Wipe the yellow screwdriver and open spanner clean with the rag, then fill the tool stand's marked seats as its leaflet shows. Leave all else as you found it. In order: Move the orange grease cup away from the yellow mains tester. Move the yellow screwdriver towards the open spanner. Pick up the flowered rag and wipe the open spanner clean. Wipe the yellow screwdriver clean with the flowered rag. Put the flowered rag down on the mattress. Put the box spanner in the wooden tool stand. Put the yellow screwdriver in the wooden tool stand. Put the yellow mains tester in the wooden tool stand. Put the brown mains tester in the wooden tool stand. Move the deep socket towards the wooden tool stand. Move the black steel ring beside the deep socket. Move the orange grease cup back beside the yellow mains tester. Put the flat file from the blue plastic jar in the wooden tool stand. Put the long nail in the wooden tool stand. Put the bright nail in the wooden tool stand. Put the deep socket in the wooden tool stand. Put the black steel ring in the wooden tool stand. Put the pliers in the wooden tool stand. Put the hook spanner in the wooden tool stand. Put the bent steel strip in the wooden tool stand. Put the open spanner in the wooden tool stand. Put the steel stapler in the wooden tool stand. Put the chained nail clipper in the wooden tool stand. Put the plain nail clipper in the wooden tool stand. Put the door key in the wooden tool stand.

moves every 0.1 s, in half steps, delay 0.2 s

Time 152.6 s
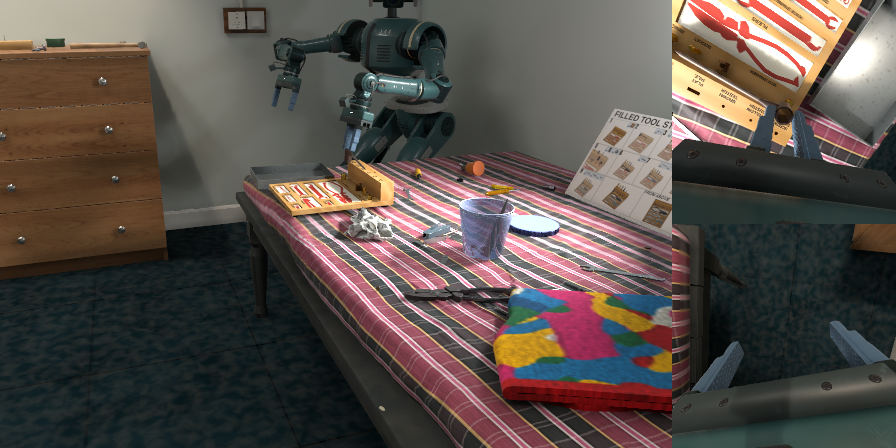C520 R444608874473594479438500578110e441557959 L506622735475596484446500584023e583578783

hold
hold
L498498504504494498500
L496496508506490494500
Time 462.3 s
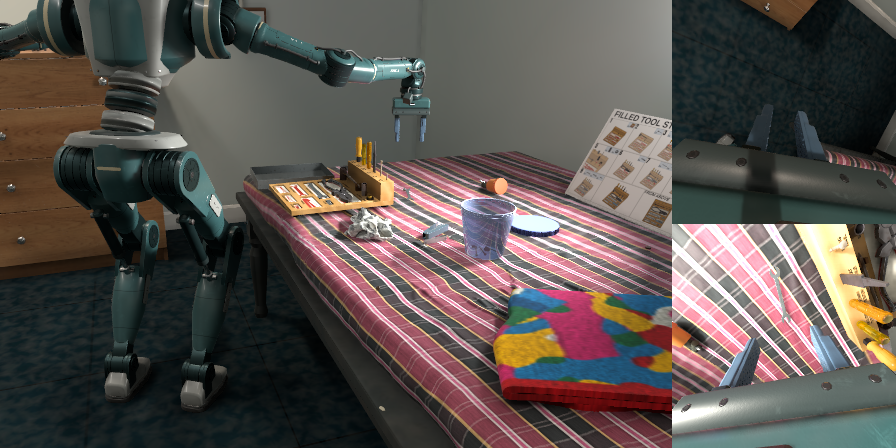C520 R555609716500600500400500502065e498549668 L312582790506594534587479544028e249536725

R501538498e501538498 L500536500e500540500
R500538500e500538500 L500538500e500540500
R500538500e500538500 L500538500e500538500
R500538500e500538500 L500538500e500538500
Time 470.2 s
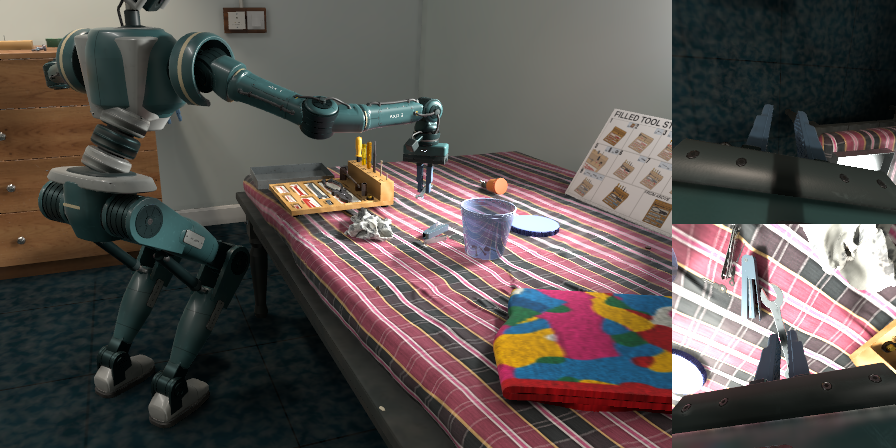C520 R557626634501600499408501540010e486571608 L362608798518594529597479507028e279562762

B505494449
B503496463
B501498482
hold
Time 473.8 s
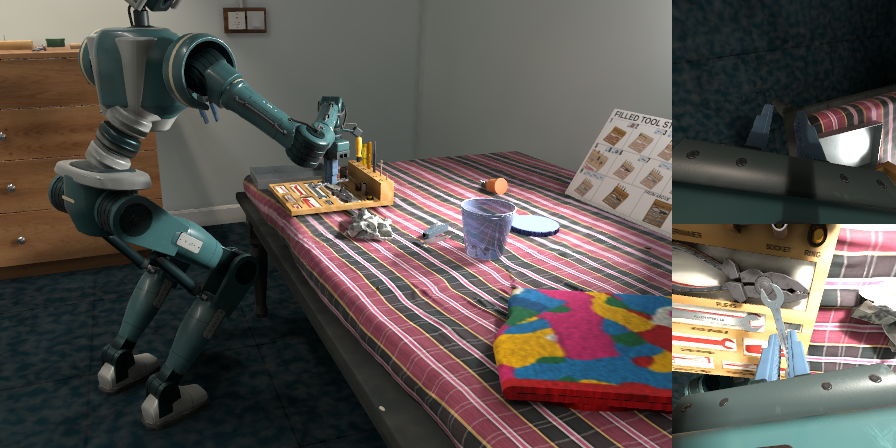C520 R492630680500600500572500430010e480587607 L388608797523594526597479492028e301562775

R459502553501442502500
R458502551500442500500
R458502551502444499500
R459504553502444499500
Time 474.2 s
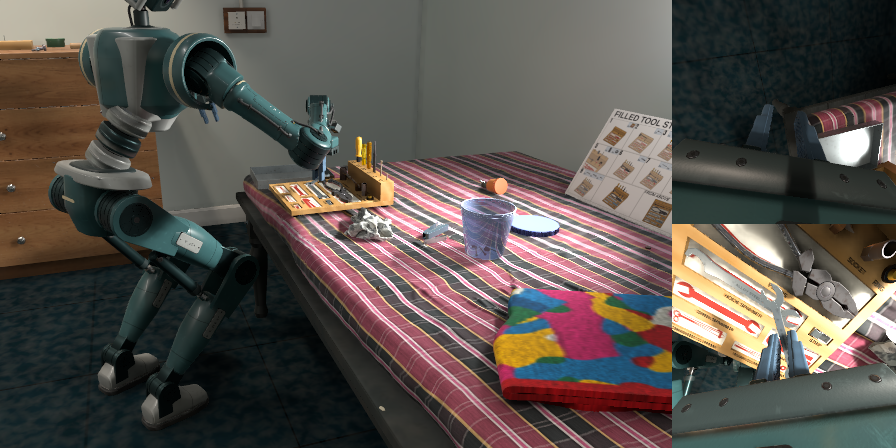C520 R484631691500600500593500463010e481590616 L388608797523594526597479492028e301562775

R459504553500444500500
R457502554500442500500
R460504549500446500500
R470520535500460500500
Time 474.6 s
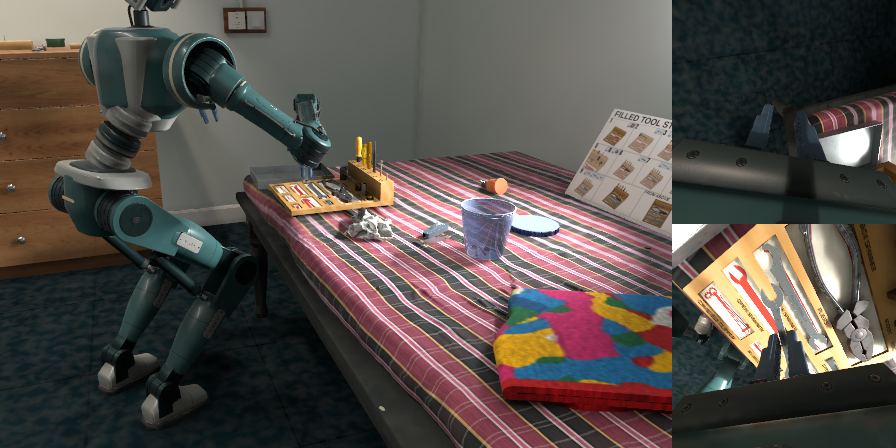C520 R475632702500600500600500505010e481592627 L388608797523594526597479492028e301562775

R483534521502476499500
R493526510
R499510502500498500500
hold
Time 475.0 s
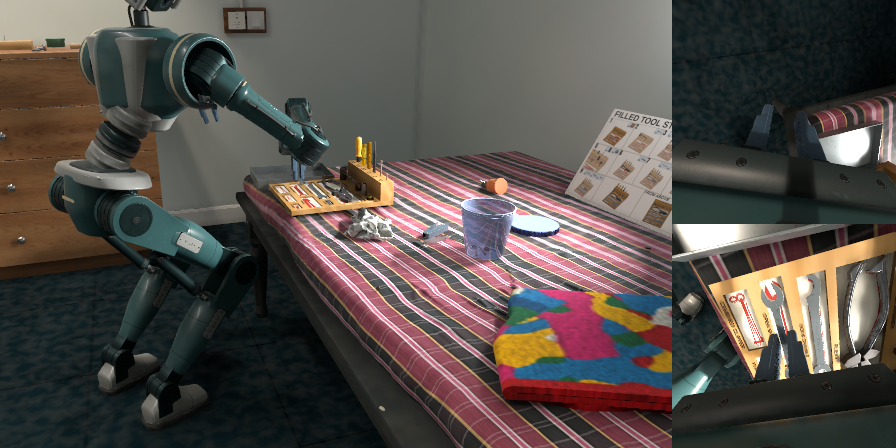C520 R469637709500600500595500531010e480594636 L388608797523594526597479492028e301562775

hold
R499514498
R501526496
R501528496
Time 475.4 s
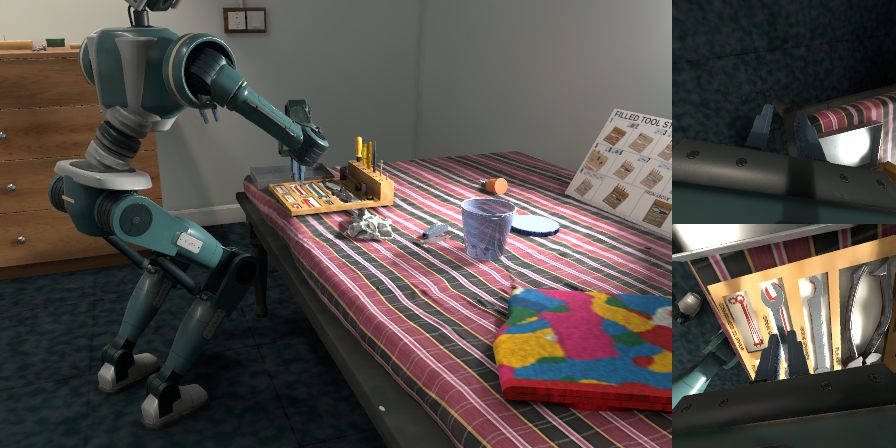C520 R469638709500600500595500532010e479594636 L388608797523594526597479492028e301562775

R501520498
R500510500
R500502500
hold
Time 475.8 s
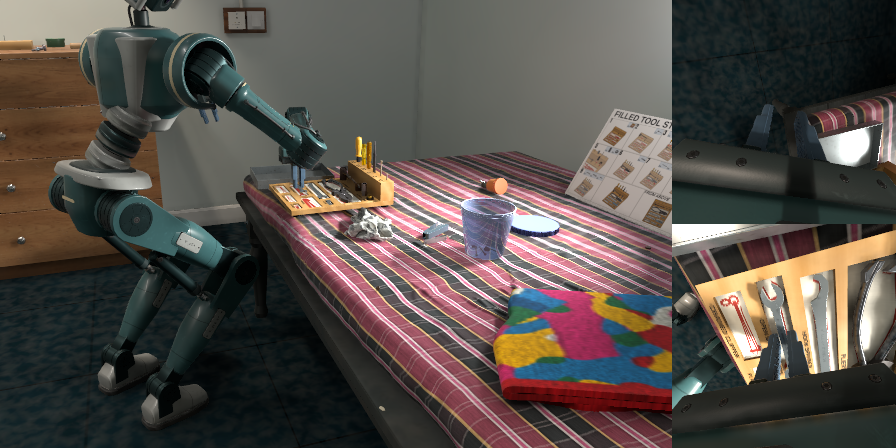C520 R469643709500600500595500532010e478595634 L388608797523594526597479492028e301562775

hold
R500502500
R500506500
R500510500
R500512500
R500500500
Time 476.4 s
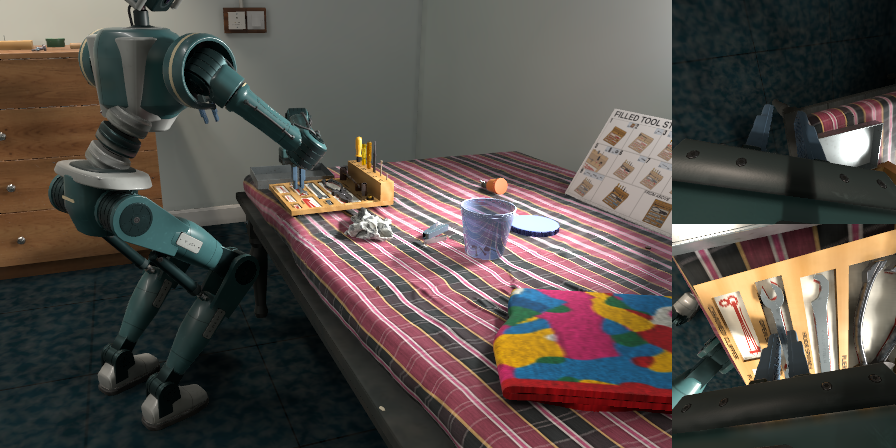C520 R469643709500600500595500532010e478596634 L388608797523594526597479492028e301562775

hold
hold
hold
hold
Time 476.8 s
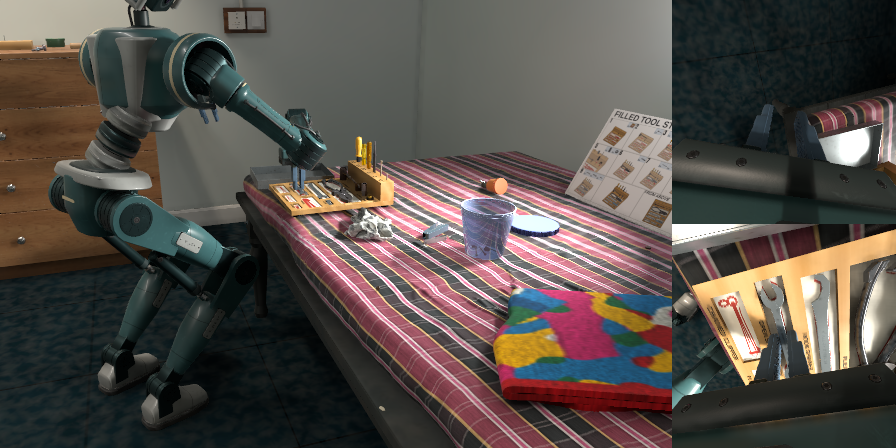C520 R469644709500600500595500532010e478596634 L388608797523594526597479492028e301562775

hold
R500500500500500500510
R500500500500500500509
hold
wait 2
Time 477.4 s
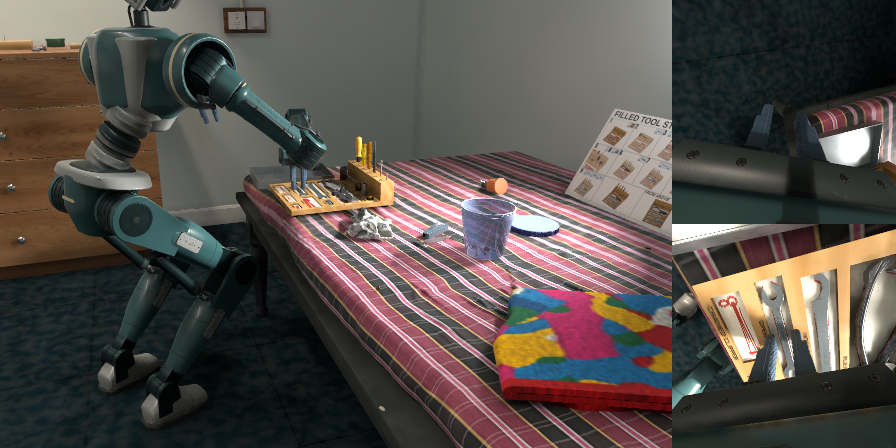C520 R469644709500600500595500532019e478596634 L388608797523594526597479492028e301562775

hold
R500466500
R503436497500502500503
R517444485499520502500
R529470471497540503500
R539488460495552504500e517478464
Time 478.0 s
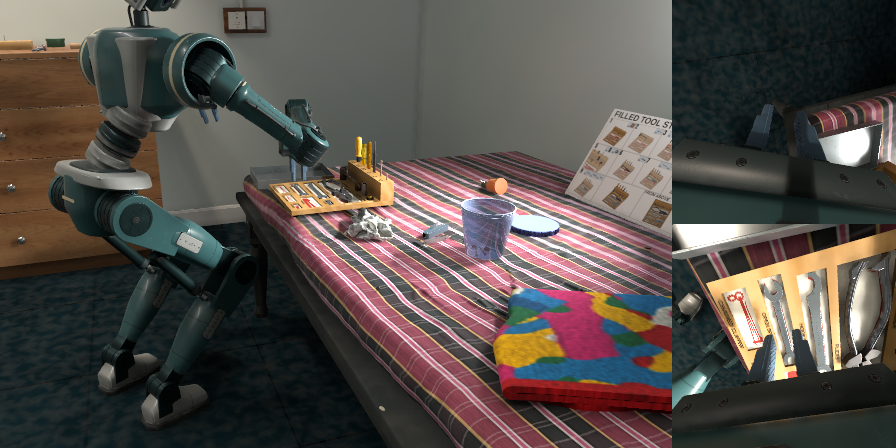C520 R470635708500600500596500529022e480594635 L388608797523594526597479492028e301562775

R544496457495558504504e519474455
R544500457497560503500
R543502455495560504503
R543502455495558504500
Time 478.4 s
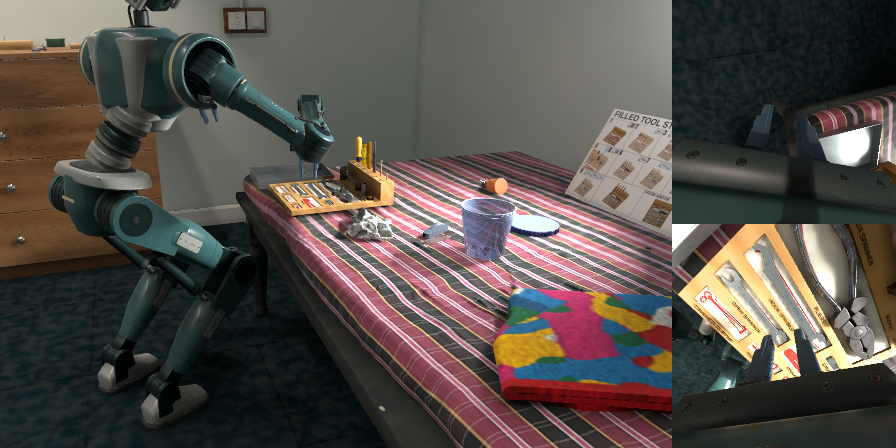C520 R480632698497600498598503483026e483589625 L388608797523594526597479492028e301562775

R543500455497558503500
R543500455497560503500
R546502456495560504505
R544502457495558504500
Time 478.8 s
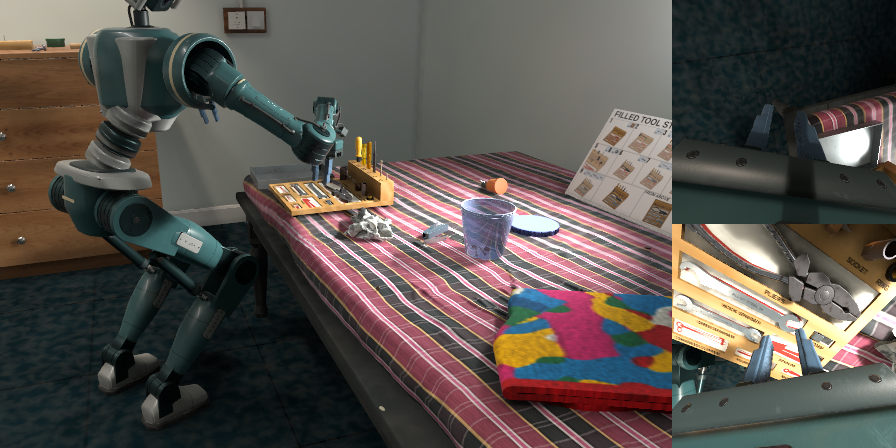C520 R490632688493600497581504441029e483588616 L388608797523594526597479492028e301562775

R544500457497558503500
R544500457497560503500
R544500457495560504505
R544500457495558504500
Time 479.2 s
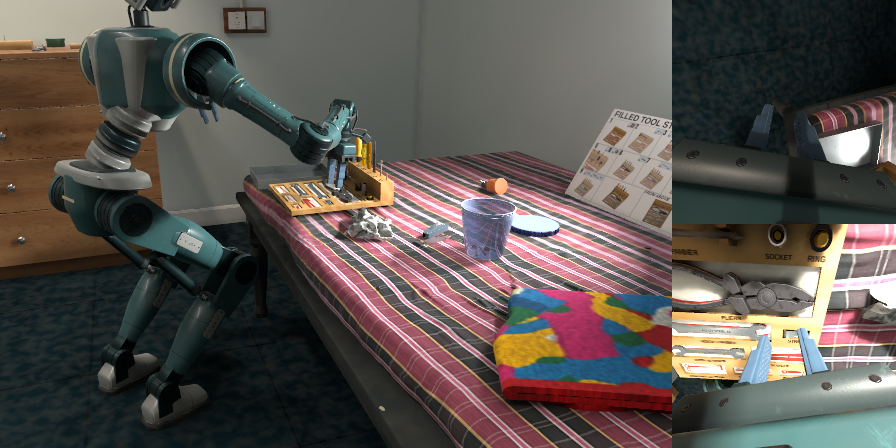C520 R498632680489599498551504414034e482586610 L388608797523594526597479492028e301562775

R546500456497558503500
R544500457497558503500
R544502457495558504505
R544502459499560502500
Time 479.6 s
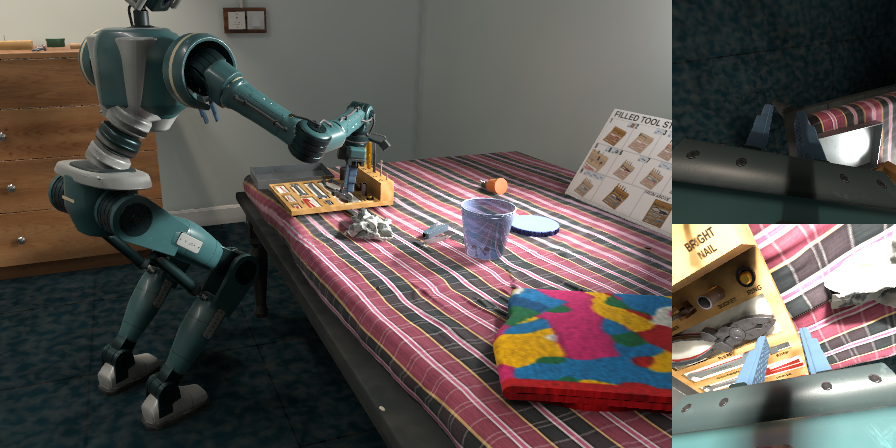C520 R509633669486599501503502400039e482583602 L388608797523594526597479492028e301562775

R545500460502560501503
R546500458504558501500
R546500458505558503500
R546500458505558503500
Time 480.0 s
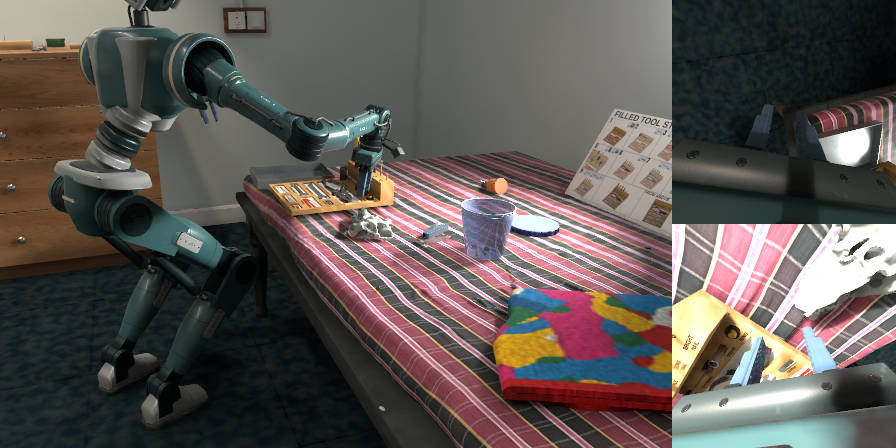C520 R518633661486599508463502407047e481581598 L388608797523594526597479492028e301562775

R547500460504560501505
R547500460504560501500e495482476
R546500458504558501500
R548500457504558501500
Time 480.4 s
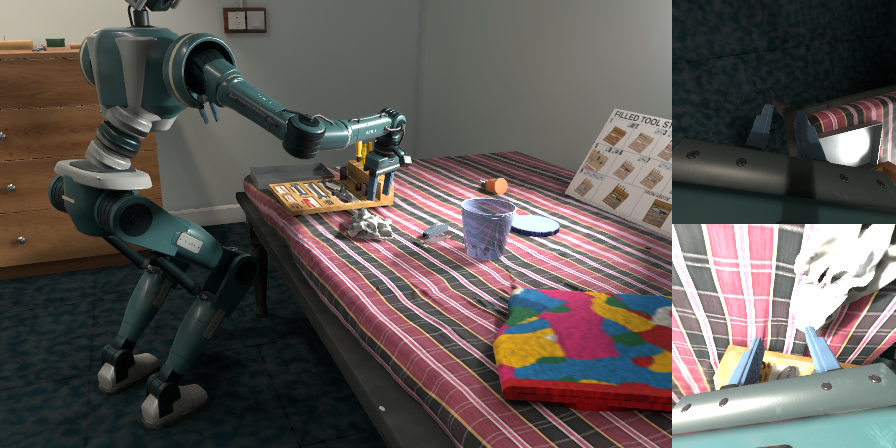C520 R528633652490598517426504433052e479578592 L388608797523594526597479492028e301562775

R548500457504558501505
R548500457504560501500
R548500457505560503500
R548502457505558503500
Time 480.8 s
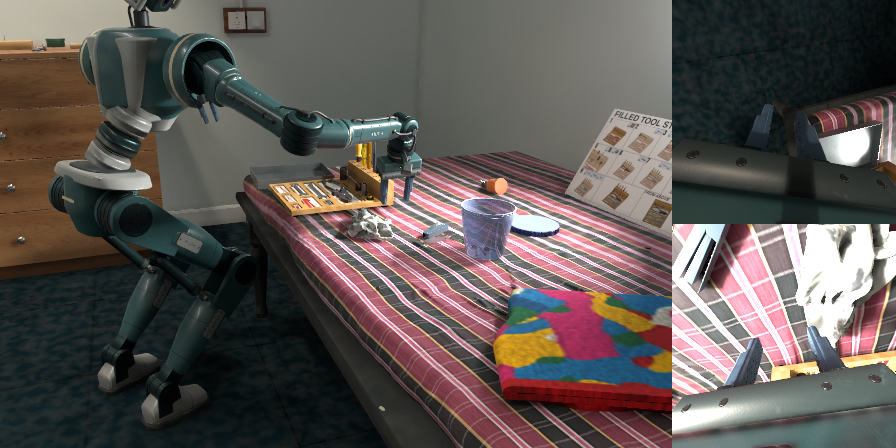C520 R540633642499597524402505479057e478575588 L388608797523594526597479492028e301562775

R548502457502558501505
R550500455502560501500
R550500455504560501503
R548500456504558501500
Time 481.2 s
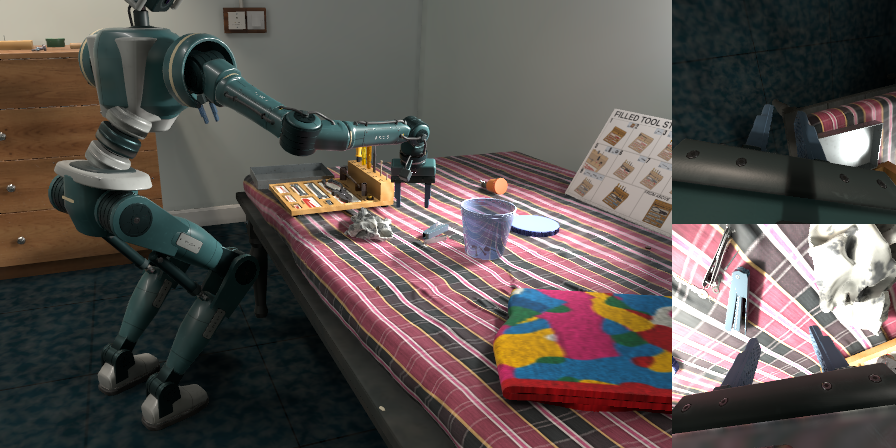C520 R550633633507596526402503518062e477575588 L388608797523594526597479492028e301562775

R544500459504554501500
R528500474502534499500
hold
hold
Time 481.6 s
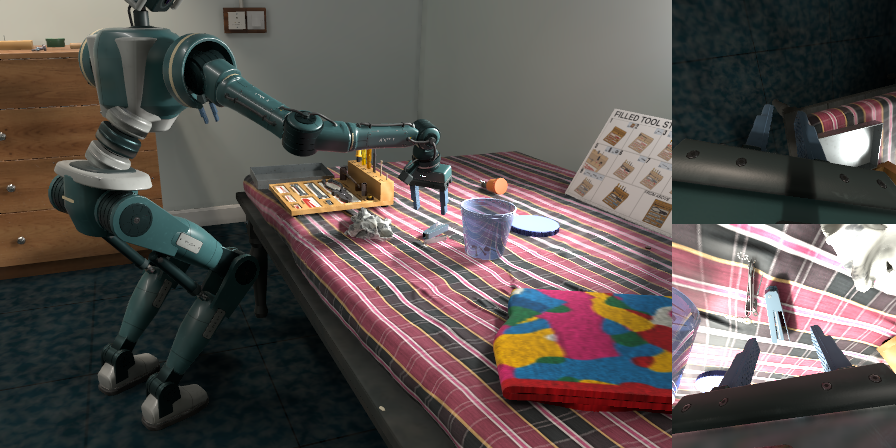C520 R560633624517595524418500558065e478576589 L388608797523594526597479492028e301562775

hold
R505518503500506500484
R508536506500512500473
R508544508500512500500
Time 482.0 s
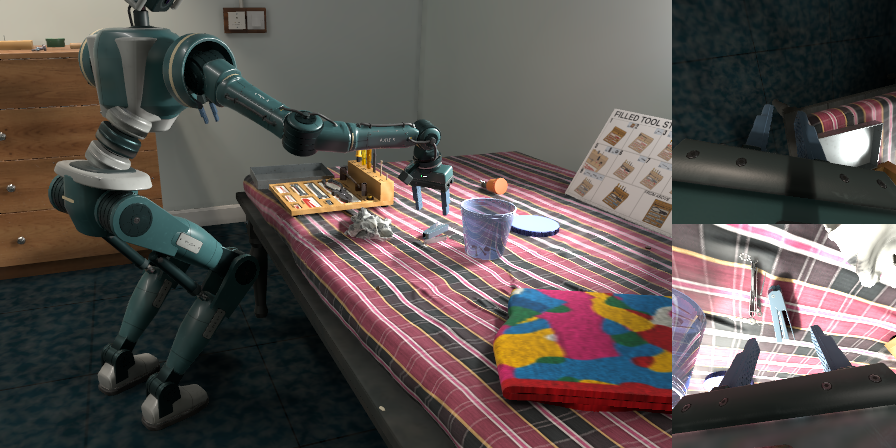C520 R560633624518595524419501559065e478576589 L388608797523594526597479492028e301562775

R507538504500510500500
R503532503
R501528502
R500524500
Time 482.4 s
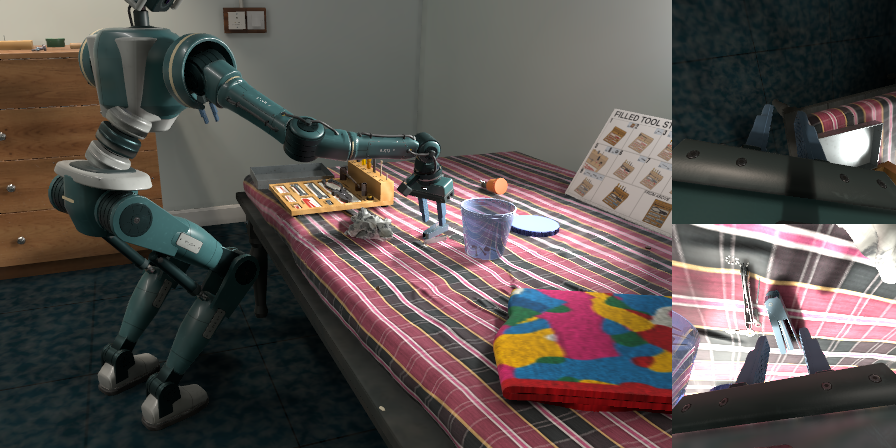C520 R562643625519595523424500565038e479581594 L388608797523594526597479492028e301562775

R500524500
hold
R500504500
hold
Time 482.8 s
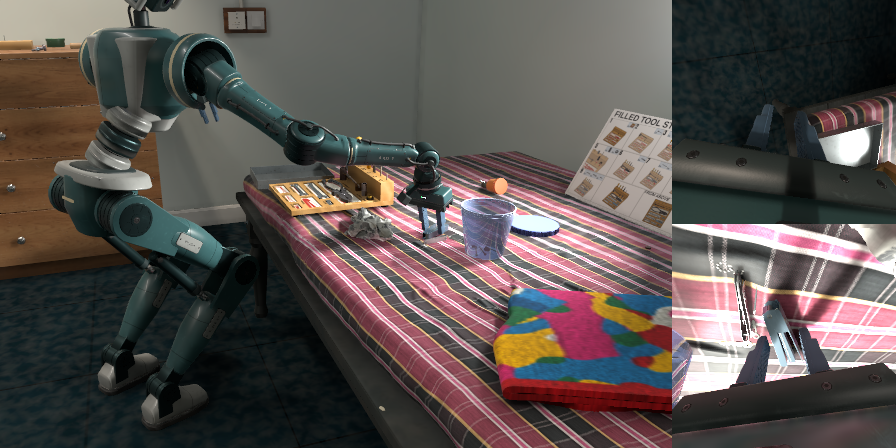C520 R562647625519595523424500565038e479583596 L388608797523594526597479492028e301562775

hold
R500502500
R500506500
R500510500
R500512500
R500512500
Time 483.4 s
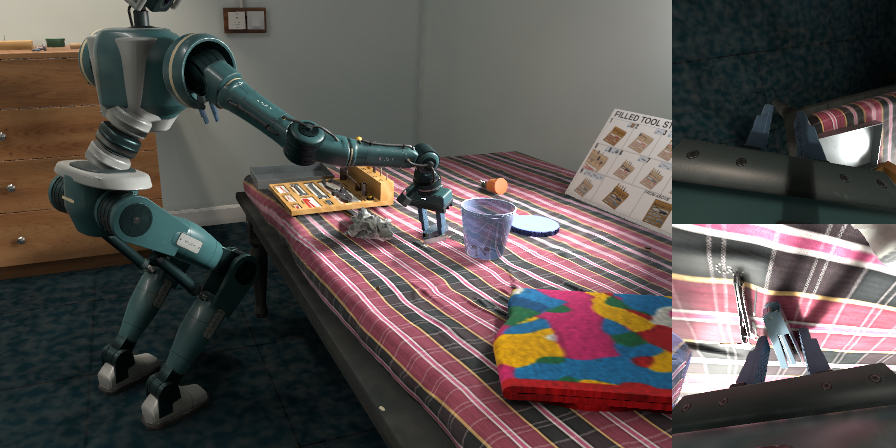C520 R562648625519595523424500565038e479583597 L388608797523594526597479492028e301562775

R500500500
hold
hold
hold
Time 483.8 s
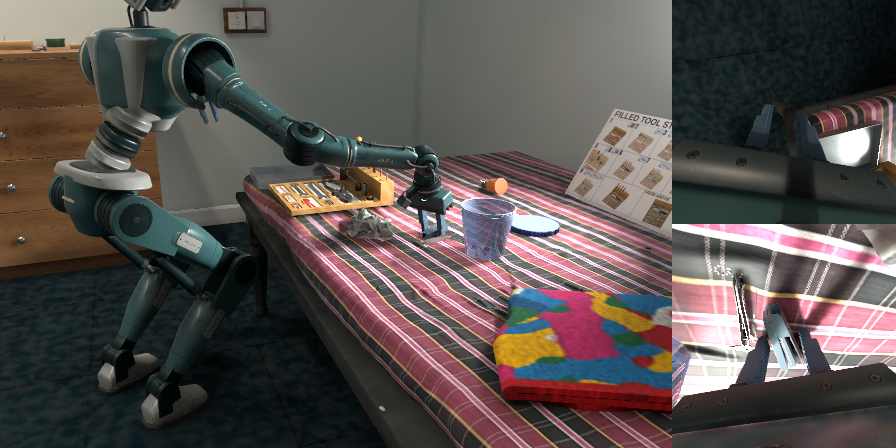C520 R562649625519595523424500565038e479583597 L388608797523594526597479492028e301562775

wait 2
R501494502
R500488500500500500496
R502490499
R500496500500500500496
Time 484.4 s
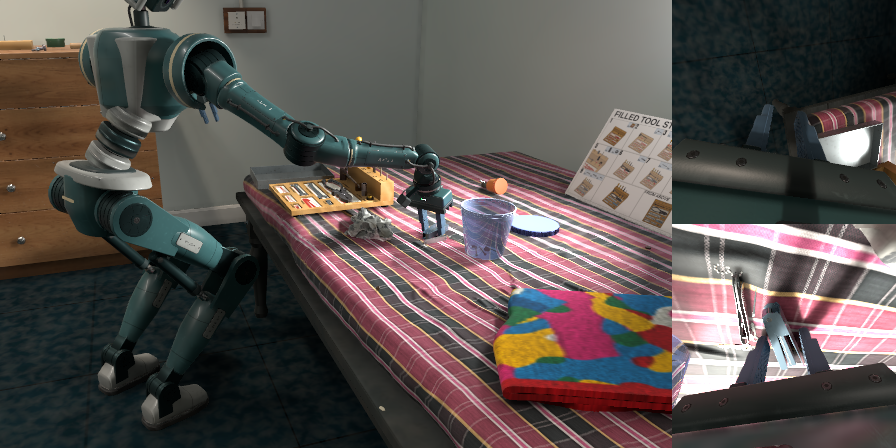C520 R562647625519595523424500565034e479583596 L388608797523594526597479492028e301562775

R500500500
R500500500500500500496
R500500500
R500500500500500500496
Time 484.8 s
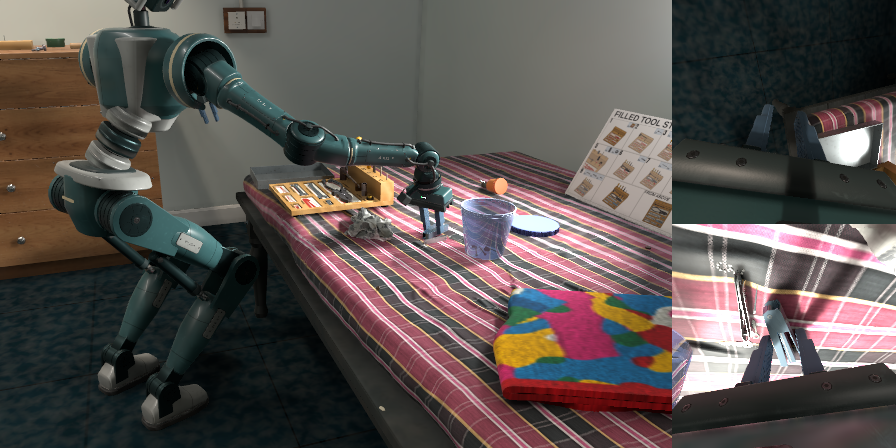C520 R562647625519595523424500565027e479583596 L388608797523594526597479492028e301562775

hold
R500500500498500501496
hold
R500500500500500500496
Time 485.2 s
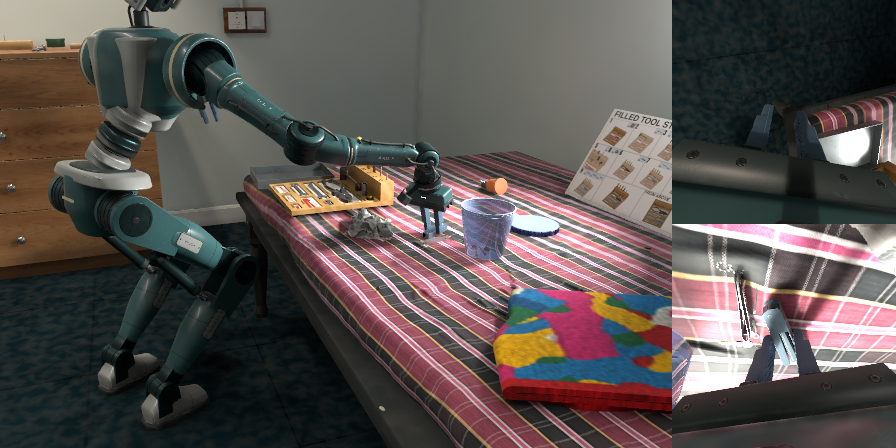C520 R562647625519596522424500565023e479583596 L388608797523594526597479492028e301562775

hold
R500500500500500500496
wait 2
R500468500502502499500
R498438501502498499500
R488436508500482500500
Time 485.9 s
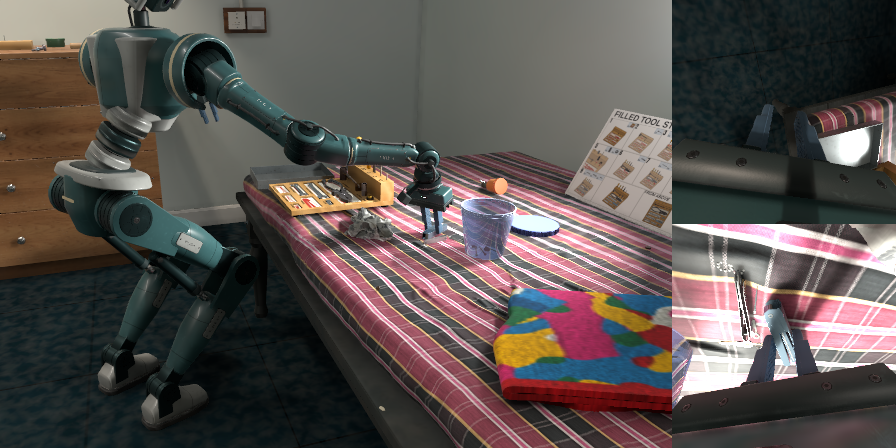C520 R562646625519596522424500565022e479582597 L388608797523594526597479492028e301562775

R476454517500466500500
R467468522500452500500
R461476525501446502500
R459482526501444502500
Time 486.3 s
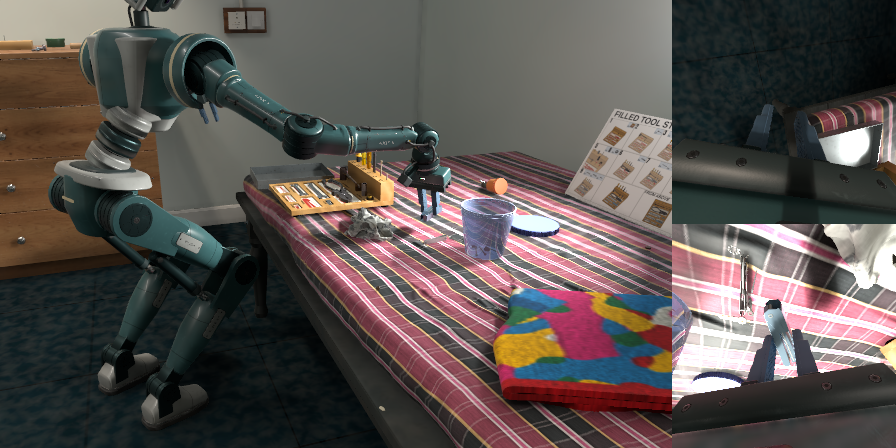C520 R557633628514595526411501546022e478577590 L388608797523594526597479492028e301562775

R459486526501442502500
R459490526502442499500
R458492526502444499500
R457496524501444502500
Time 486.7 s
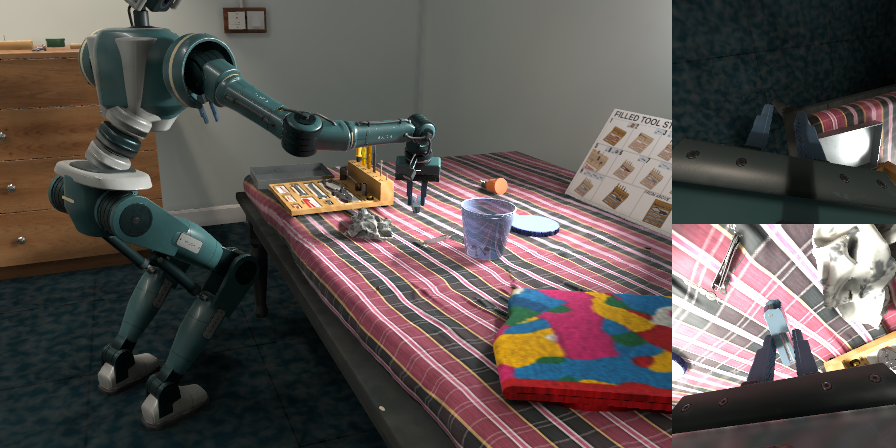C520 R550630633503595530400500509022e478576589 L388608797523594526597479492028e301562775

R456500527501442502500
R456500527500442500500
R457500524500444500500
R457500524500444500500
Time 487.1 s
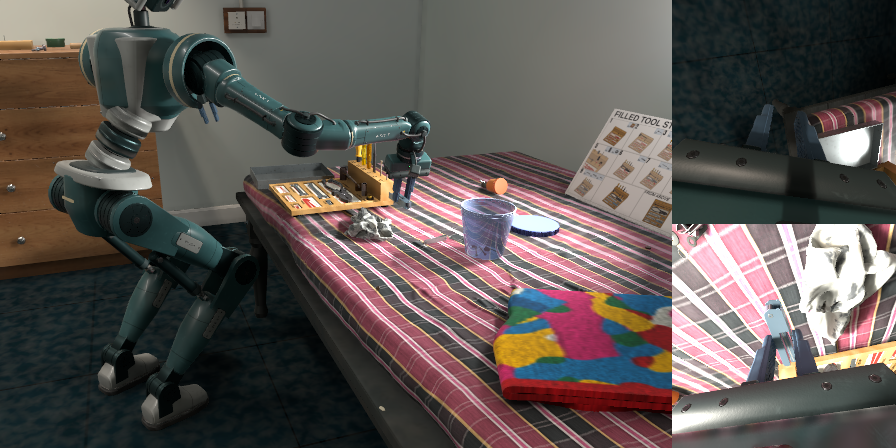C520 R540630639490595528406500466022e478576589 L388608797523594526597479492028e301562775

R457500524501444502500
R457498524501444502500
R457500524500442500500
R459500524500442500500
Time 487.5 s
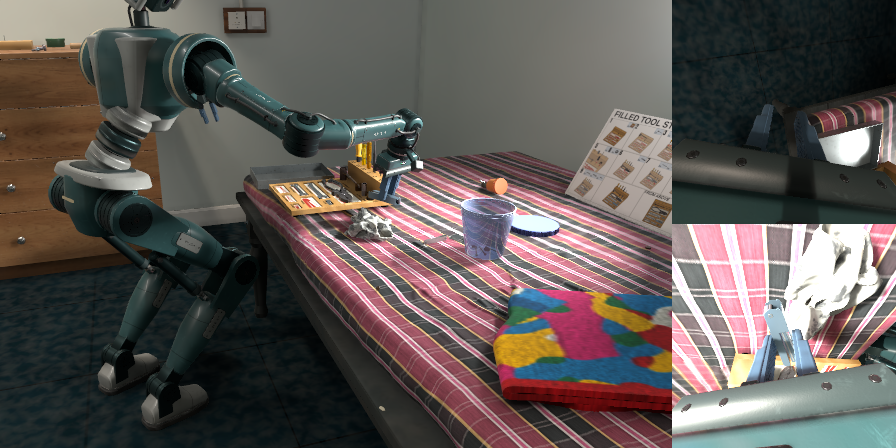C520 R529630645478595520433500426022e479577591 L388608797523594526597479492028e301562775

R458500522500444500500
R458498522500444500500
R459500524501444502500
R461500523501444502500
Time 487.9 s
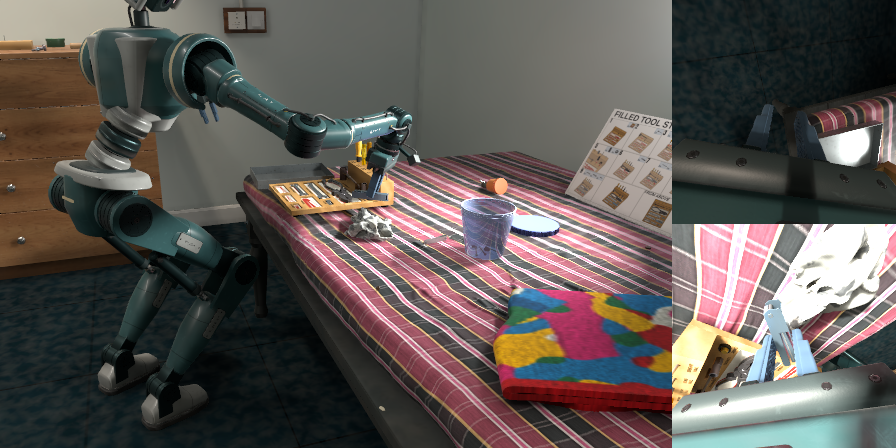C520 R520630650472596509471500404022e480578594 L388608797523594526597479492028e301562775

R460500521500444500500
R461498523500444500500e510492512
R463498523500444500500e514486513
R463498523500444500500e511494516
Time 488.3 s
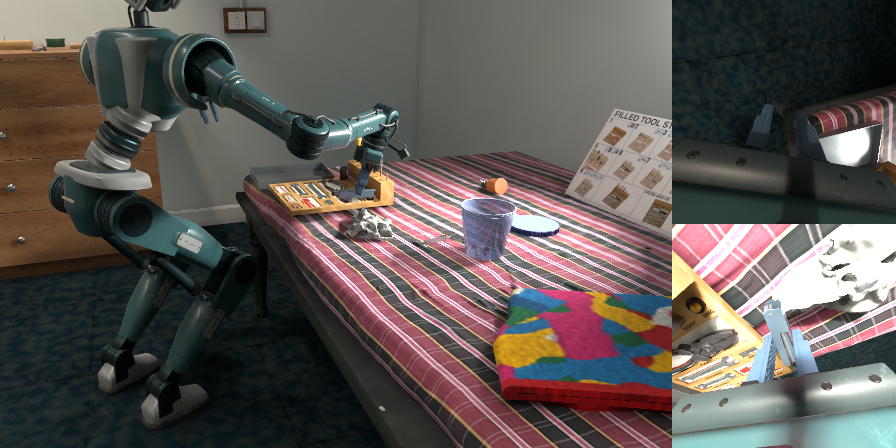C520 R512630654470595497509500400022e481579597 L388608797523594526597479492028e301562775

R461500523501444502500e511494516
R463500523501444502500e509496518
R465500522500444500500e509496518
R463500523500442500500e510498520
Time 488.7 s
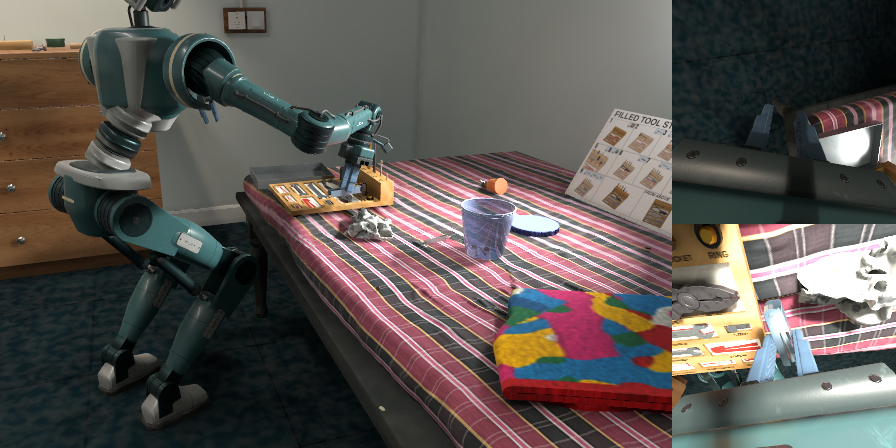C520 R503630660475595484555500416022e484577601 L388608797523594526597479492028e301562775

R463500525500444500500e512492522
R463500525501444502500e513492523
R465498524501444502500e509498525
R465500524502444499500e509496525
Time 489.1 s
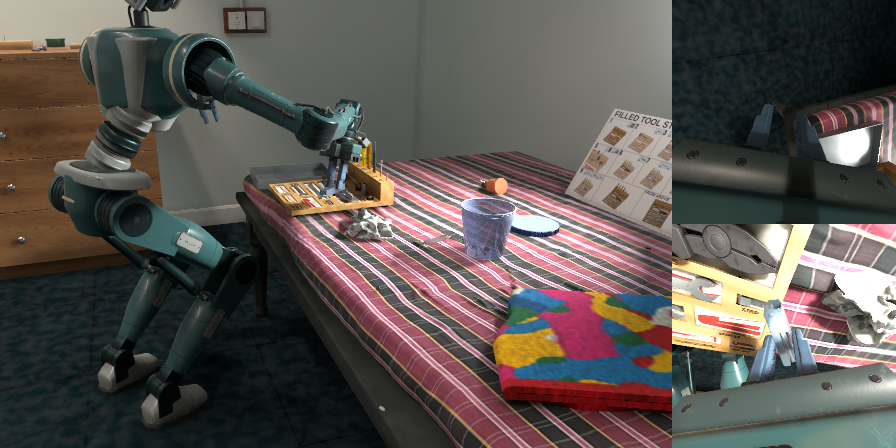C520 R496630664483595475582500443022e486576605 L388608797523594526597479492028e301562775

R466500526502444499500e509496526
R466500526500444500500e512492530
R464498527500444500500e511494530
R466498526500444500500e507502531
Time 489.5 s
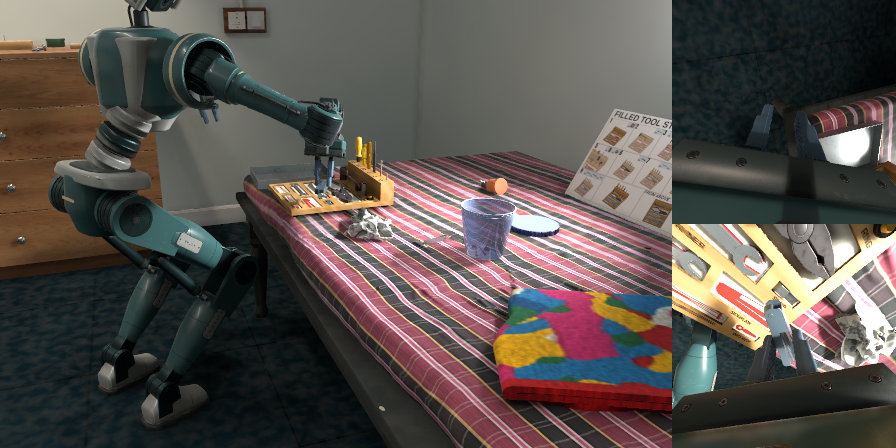C520 R487630671497595470599500489022e489575612 L388608797523594526597479492028e301562775

R466504526501446502500e507496531
R476520519501460502500e505498524
R485532513500476500500e500508515
R493524504500490500500
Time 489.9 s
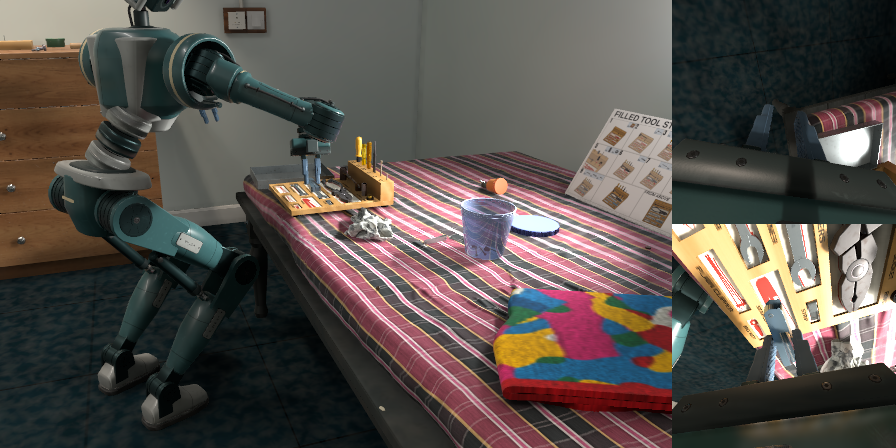C520 R480631676508595471596500527022e490575618 L388608797523594526597479492028e301562775

R498508501
hold
R500500500
R500502500
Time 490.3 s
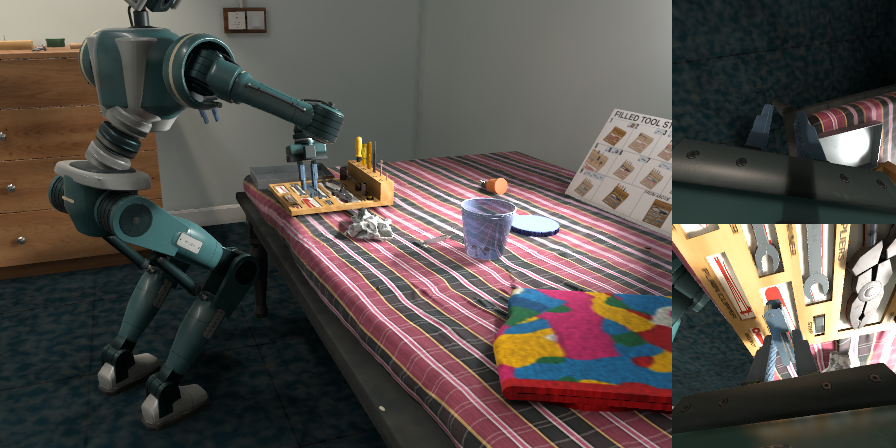C520 R479635676509595472595500531022e490576619 L388608797523594526597479492028e301562775

R501514502
R501526502500498500500
R501526502
R500518500
R500510500
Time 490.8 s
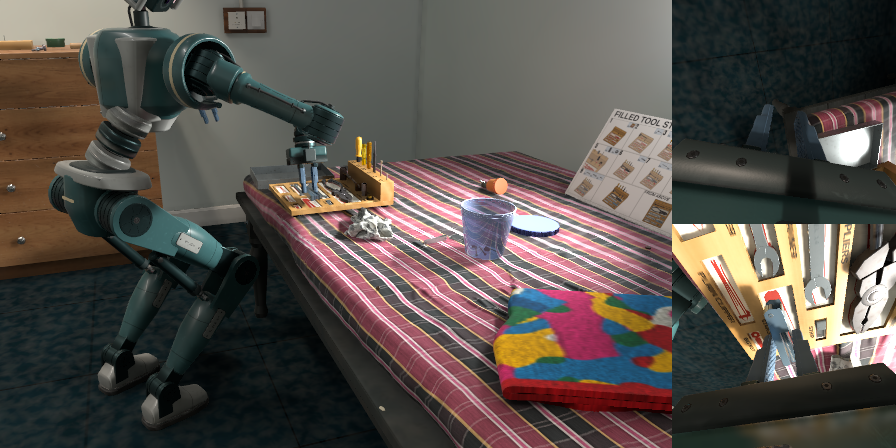C520 R479638677509595472595500532022e489577620 L388608797523594526597479492028e301562775

hold
hold
hold
R500502500
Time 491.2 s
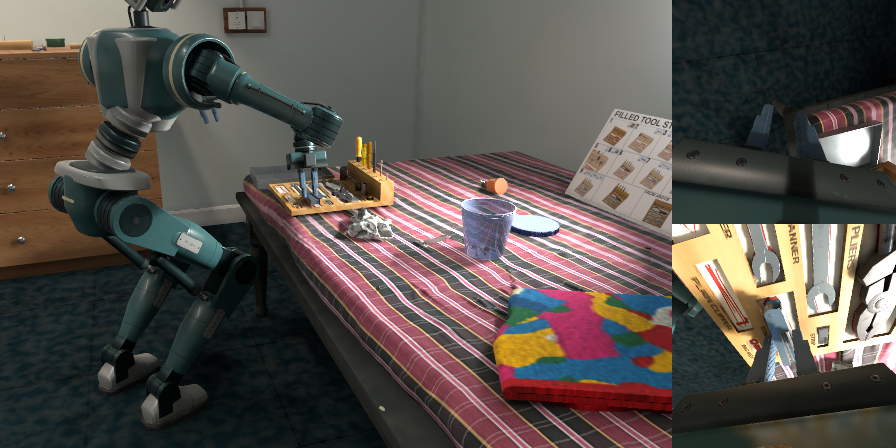C520 R479640677509595472595500532022e489578620 L388608797523594526597479492028e301562775

R500506500
R500510500
R500510500
R500510500
R500510500500500500510
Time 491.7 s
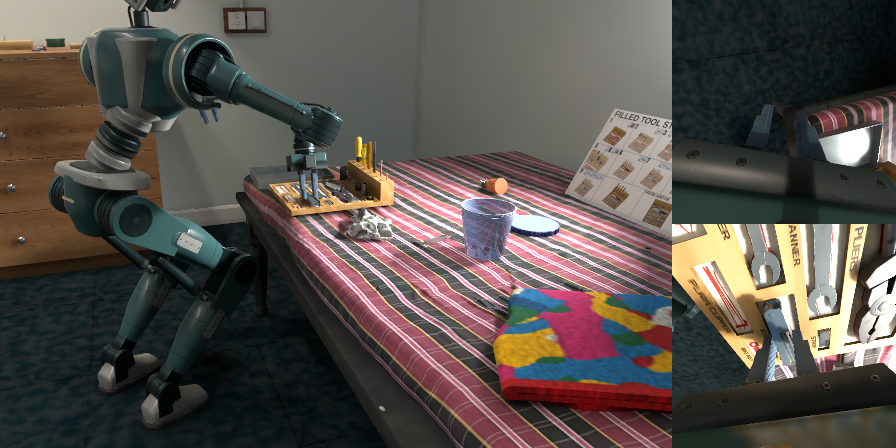C520 R479642677509595472595500532022e489579620 L388608797523594526597479492028e301562775

R500500500500500500509
hold
hold
hold
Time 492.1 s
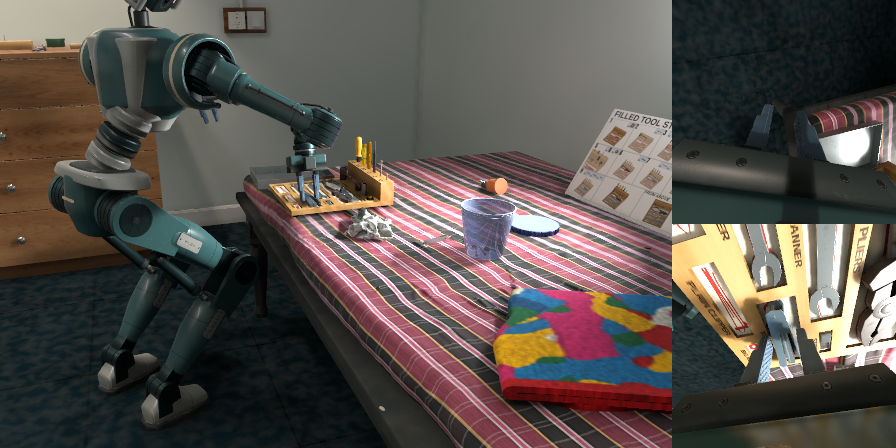C520 R479642677509595471595500532031e489579620 L388608797523594526597479492028e301562775

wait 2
R500474500
R500446500500500500511
R500428500
R502420499500500500528e515462500
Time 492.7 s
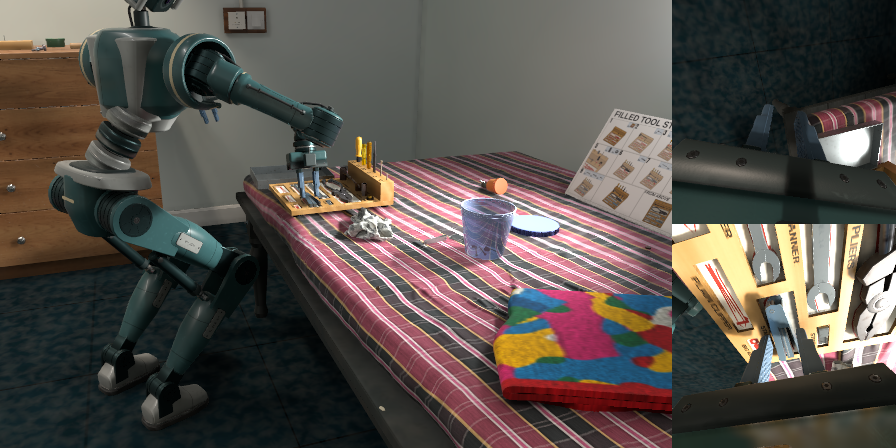C520 R479638677509595472595500532032e489578620 L388608797523594526597479492028e301562775

R501414502e521442502
R500420500e521434507
R500452500e512458505
R500484500
